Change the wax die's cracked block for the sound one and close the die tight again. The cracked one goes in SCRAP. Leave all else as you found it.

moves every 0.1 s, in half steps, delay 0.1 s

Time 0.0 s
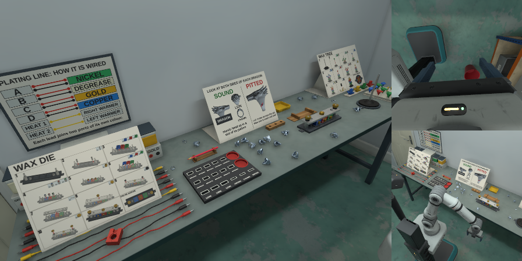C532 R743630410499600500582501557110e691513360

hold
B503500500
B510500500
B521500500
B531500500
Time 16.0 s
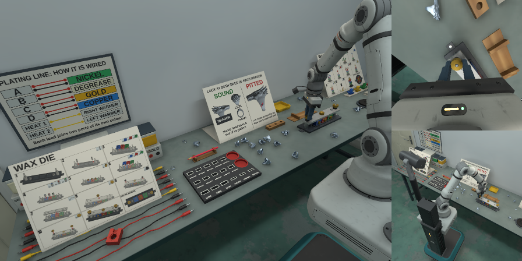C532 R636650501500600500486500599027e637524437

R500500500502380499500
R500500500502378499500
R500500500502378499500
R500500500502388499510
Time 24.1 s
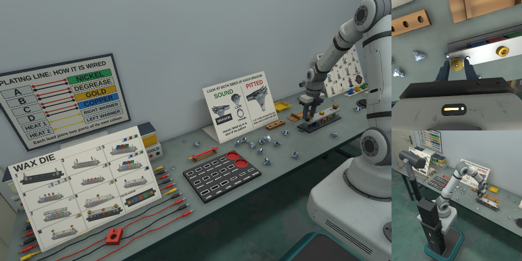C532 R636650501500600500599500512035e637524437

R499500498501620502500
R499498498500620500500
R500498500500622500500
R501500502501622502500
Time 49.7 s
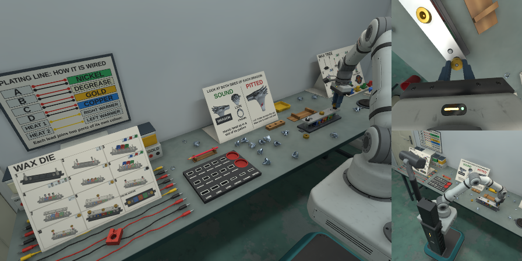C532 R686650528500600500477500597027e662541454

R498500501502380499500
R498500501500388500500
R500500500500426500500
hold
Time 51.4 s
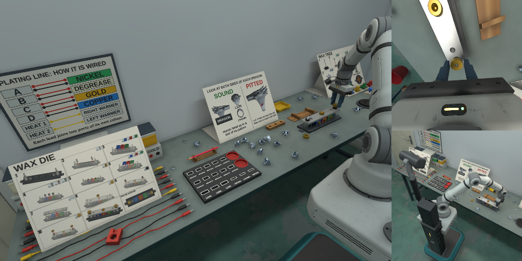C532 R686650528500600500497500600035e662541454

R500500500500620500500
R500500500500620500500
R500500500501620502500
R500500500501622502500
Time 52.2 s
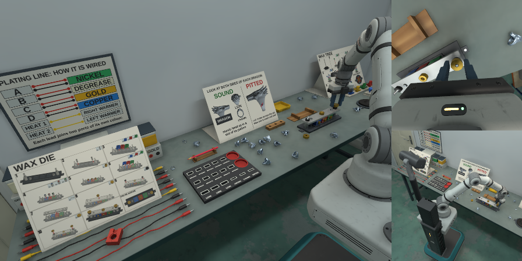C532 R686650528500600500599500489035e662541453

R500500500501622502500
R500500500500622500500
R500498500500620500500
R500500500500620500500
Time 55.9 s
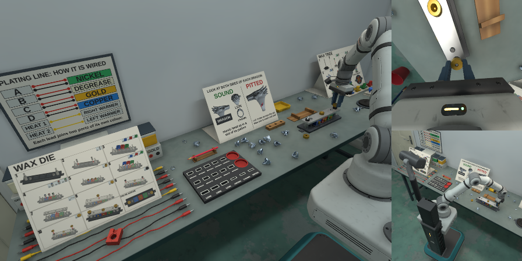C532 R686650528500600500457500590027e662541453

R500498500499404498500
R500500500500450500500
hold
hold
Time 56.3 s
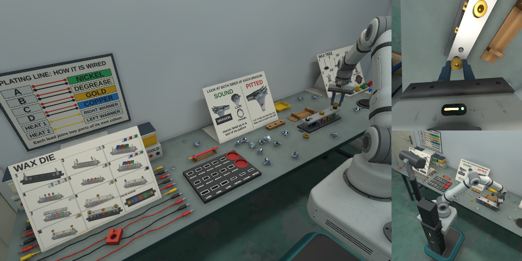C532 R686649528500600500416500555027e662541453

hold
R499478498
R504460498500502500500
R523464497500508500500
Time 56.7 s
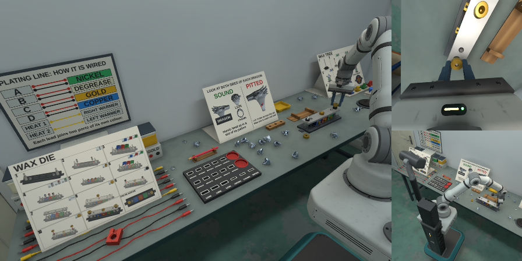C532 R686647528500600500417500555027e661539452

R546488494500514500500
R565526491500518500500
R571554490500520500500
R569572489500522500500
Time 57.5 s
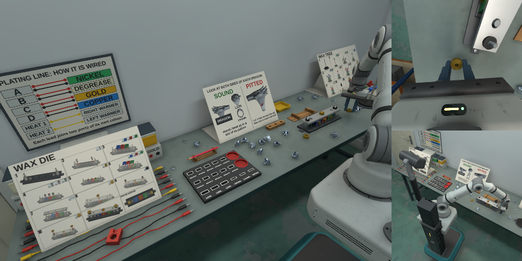C532 R707662525500600500431500572027e674550457

R504526500
R500512500
hold
hold
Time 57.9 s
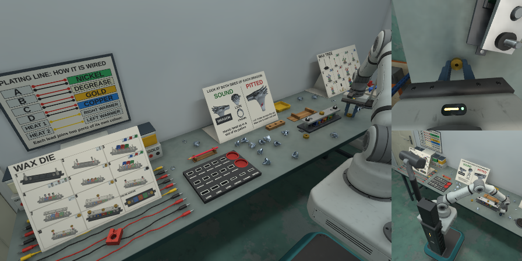C532 R708667525500600500431500572027e675552458

hold
R500500500500500500510
R500500500500500500508
hold
hold
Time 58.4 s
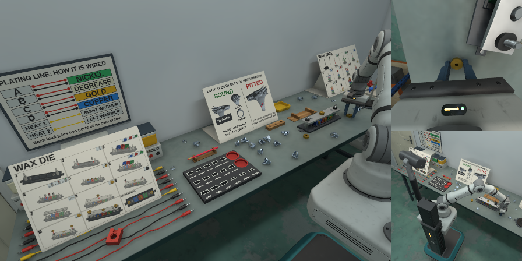C532 R708667525500600500431500572035e675553458

R500494500
R500468500
R497438499
R486418496500504500500
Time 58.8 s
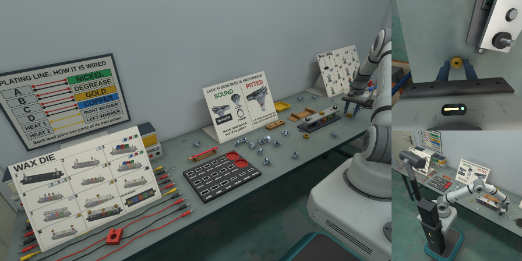C532 R708661525500600500431500572035e674549456

R469416492500506500529
R442424488500510500500
R421436483500512500500
R406450480500514500500
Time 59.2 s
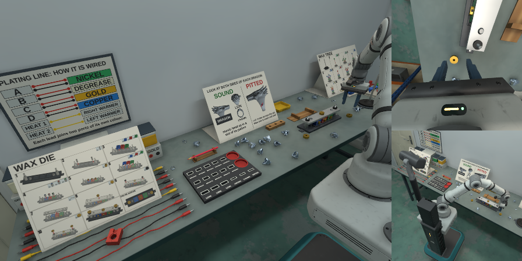C532 R697645523500600500436500577055e666538449

R401462480500516500500
R397474480498516501500
R396484478499516503500
R397502480501516502500
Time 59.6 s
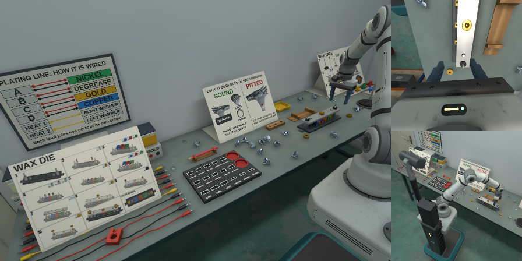C532 R677639518500600500445500583064e655529443

R404522480500516500500
R429548485498512501500
R460562492
R485554497
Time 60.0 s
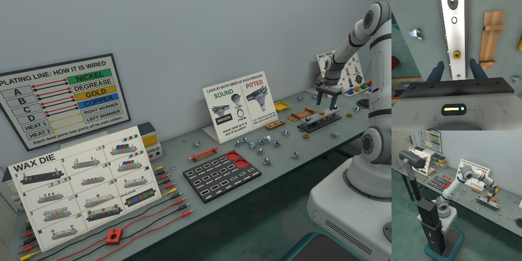C532 R662647515500600500452500588064e649529444

R495534498
hold
R502504499
hold
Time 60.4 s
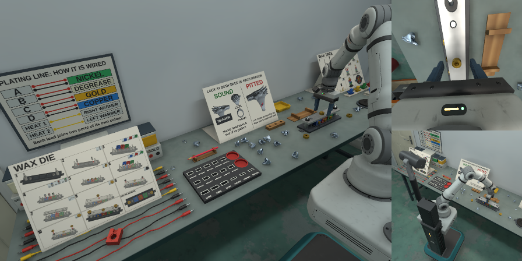C532 R661652514500600500452500588064e649531446

R500500500
R500502500
R500514500
R500524500500502500500
R500522500
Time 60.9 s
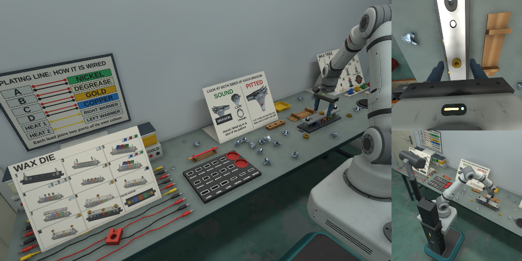C532 R661654514500600500452500588064e650532447

R500512500
R500504500
hold
R500500500500500500466
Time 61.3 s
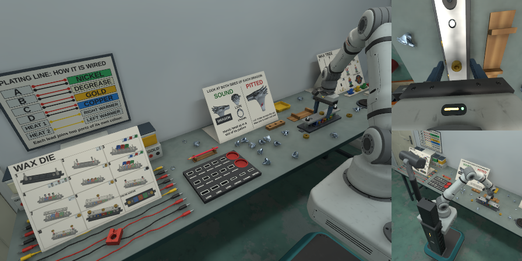C532 R661656514500600500453500588064e650533448

hold
hold
hold
hold
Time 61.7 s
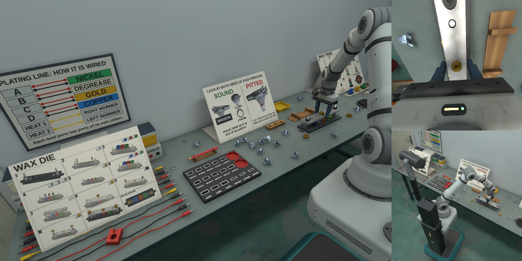C532 R661656514500600500453500588048e650533448

hold
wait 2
R500486500
R500472500
R500460500
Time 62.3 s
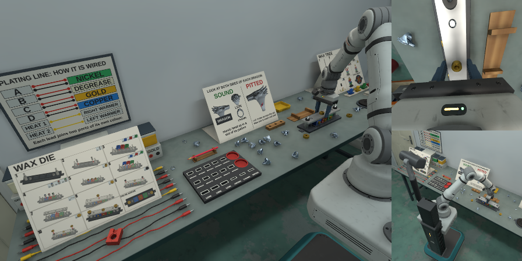C532 R661654515500600500453500588048e649532447

R500456500
R500458500
R499462503
R490468516
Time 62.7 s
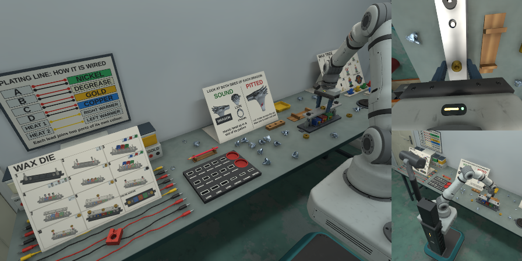C532 R661646515500600500453500588048e649529443

R483474536
R473494552
R469512561
R467526562
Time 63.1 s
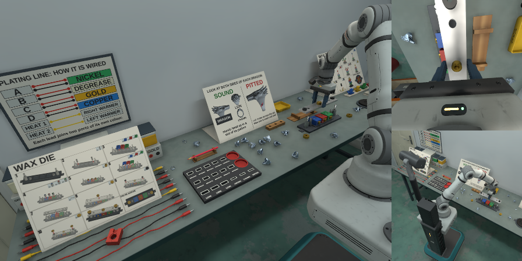C532 R656645524500600499453501588048e647533448

R467530562
R469534557
R472540553
R478542541
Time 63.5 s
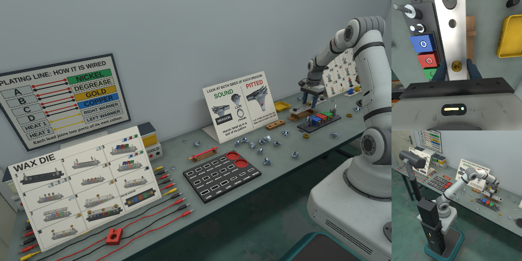C532 R650652536500600499453501588048e644542458

R487540527
R493528513
R497520504
R500512500
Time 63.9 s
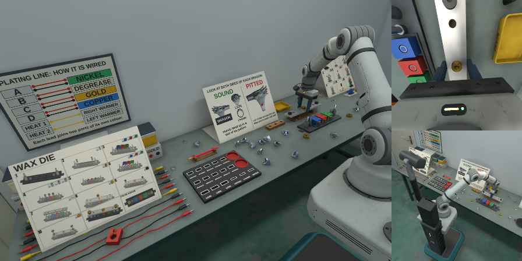C532 R648659540500600500453500588048e643548463

R501512497
hold
R500500500
R500498500
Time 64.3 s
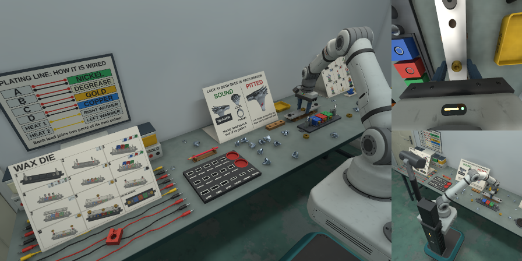C532 R648661540500600500453500588048e643549464

hold
R500500500500500500510
R500500500500500500508
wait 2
R499496498
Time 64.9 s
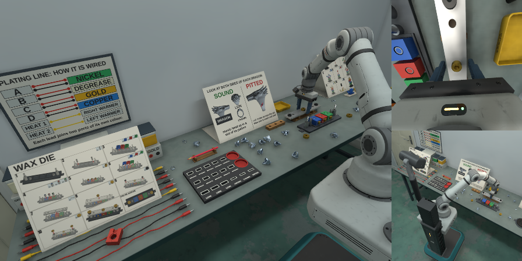C532 R648662540500600500453500588056e643549464

R499484498
R503468496
R509452482
R519446463500500500506
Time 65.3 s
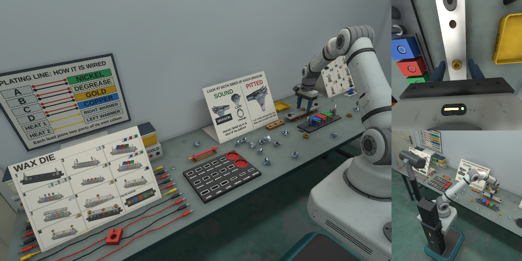C532 R648657539500600500453500588056e643545461

R527456440
R535472425
R540488418
R539498419
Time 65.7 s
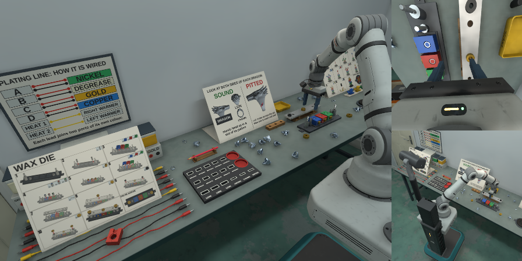C532 R654649527500600500453500588062e646534450

R533516433
R524530451
R512528476
R504516491
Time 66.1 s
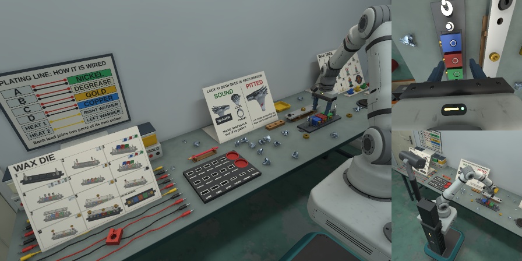C532 R660653514500600500453500588062e649531447

hold
R500502500
hold
R500500500
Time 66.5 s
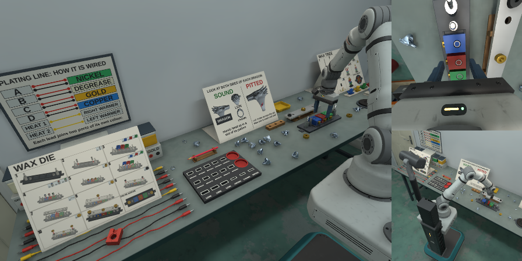C532 R660654514500600500453500588062e649532447

R500502500
R500510500
R500520500
R500520500
R500512500
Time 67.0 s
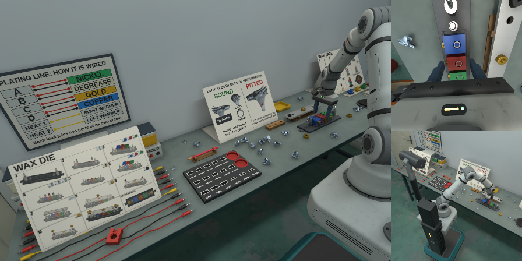C532 R660657514500600500453500588062e649533449

hold
hold
R500498500500500500479
hold
hold
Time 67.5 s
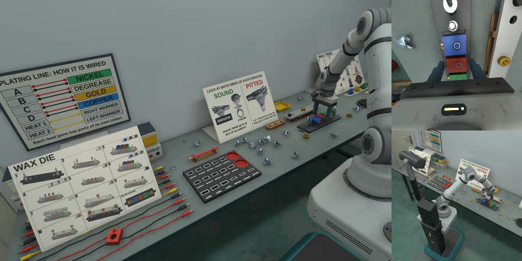C532 R660658514500600500453500588062e649533449

hold
hold
hold
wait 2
R500480500
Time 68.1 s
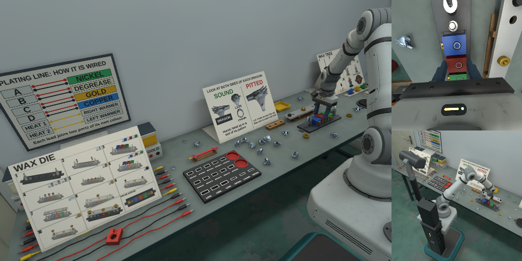C532 R660658514500600500453500588047e649533449

R503460496
R510454481
R521466458
R534492435
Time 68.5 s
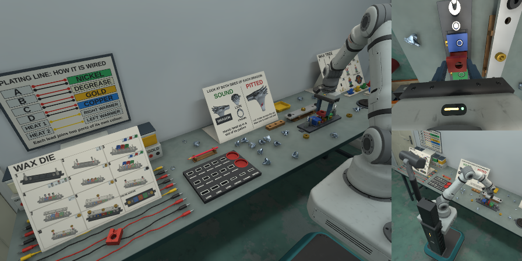C532 R663651510500600500453500588047e650528443

R540516422
R540540422
R536554431
R523558454
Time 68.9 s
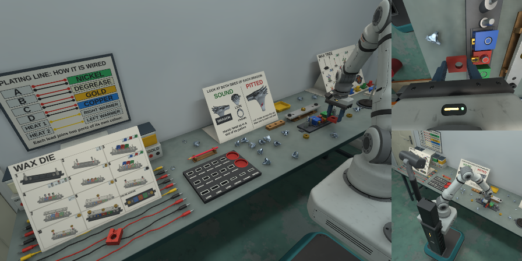C532 R671657495500600500453500588047e654526438

R512552476
R505540493
R501526497
R500512500
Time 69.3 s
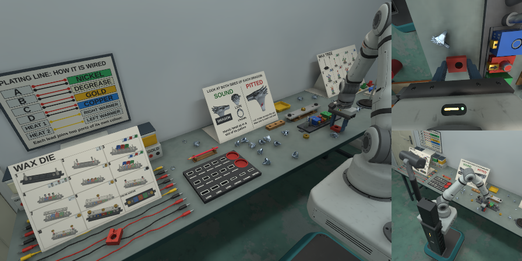C532 R672666492500600500453500588047e657530442

hold
hold
R500500500
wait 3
R500500500500500500510
R500500500500500500507
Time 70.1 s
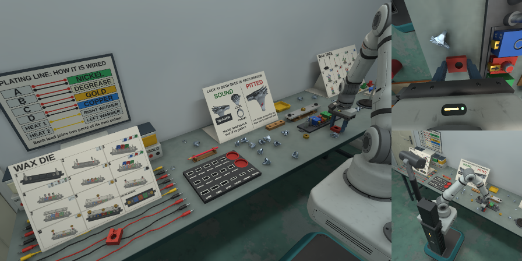C532 R672666492500600500453500588047e657530442

hold
hold
R500494500
R500484500
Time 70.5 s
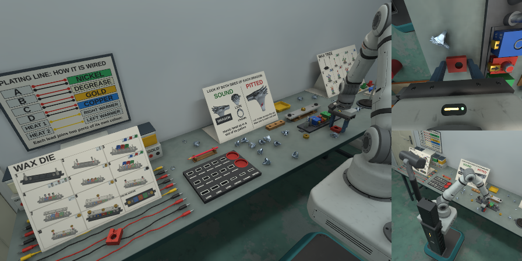C532 R672666492500600500453500588054e657529442

R497466504500506500500
R494442510500526500500
R490432519500550500472
R486444530500578500500
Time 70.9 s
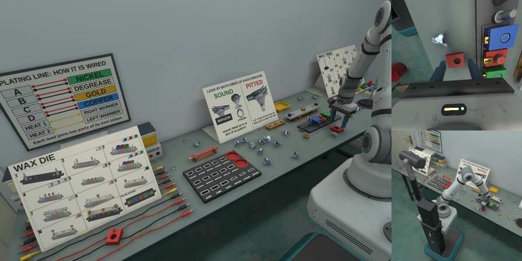C532 R671655494500600500469500595054e654525437

R484468538501594502500
R481484542501602502500
R481494542500604500500
R481498542500604500500
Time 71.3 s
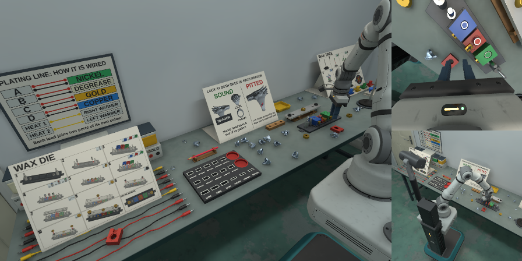C532 R668651502500600500537500593026e652526438

R481508542500600500500
R483520536501592502500
R485526528501572502500
R492524515500540500500
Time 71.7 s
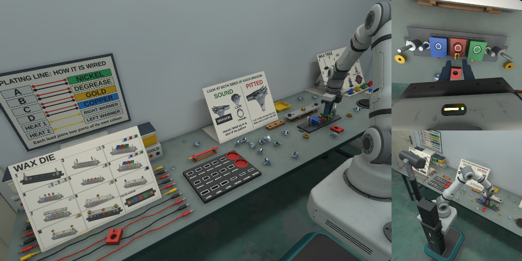C532 R664654509500600500585500552026e651530444

R498514505
hold
hold
hold
R500512500
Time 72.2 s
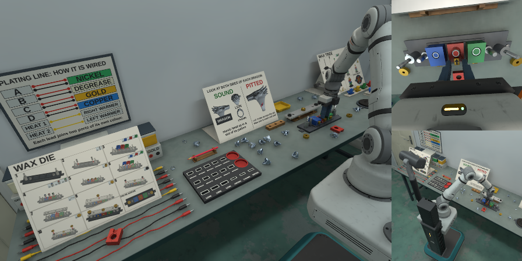C532 R664656510500600500588500547026e651531446

R502522499
R502520499
R500510500
hold
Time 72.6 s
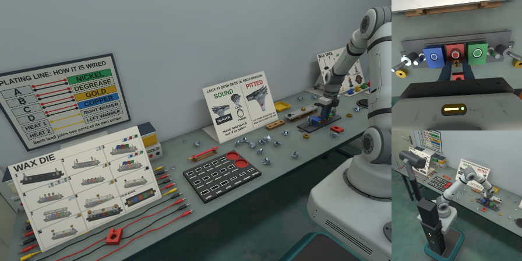C532 R664659510500600500588500547026e651533447

R500502500
R500500500500500500481
hold
hold
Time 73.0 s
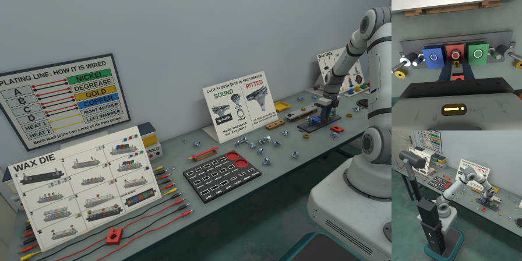C532 R664660510500600500588500547024e651533448

hold
hold
hold
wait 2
R500486500
